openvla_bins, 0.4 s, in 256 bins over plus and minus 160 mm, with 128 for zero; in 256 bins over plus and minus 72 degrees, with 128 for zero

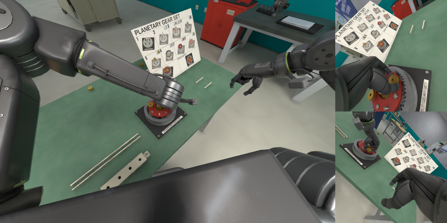R 266 -83 415, 0 54 84, -74 -57 36, 25, tips 12 13 105, 12 66 106, 5 36 62, -9 33 55, -18 33 50. L 8 -30 500, 0 55 84, 7 84 -54, 12, tips 14 -22 105, 12 -56 105, 6 -36 56, -8 -33 50, -18 -33 46. Base. Head -13 57. Camera 485, 0 -54 -84

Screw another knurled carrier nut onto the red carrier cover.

128 128 128 128 128 128 80 128 128 128 128 128 128 128 128 128 128 128 128 128 128 128 128 129 128 128 168 188 0 127 123 126 128 133 127 128 127 126 128 127 126 128 127 127 128 128 128 128 128
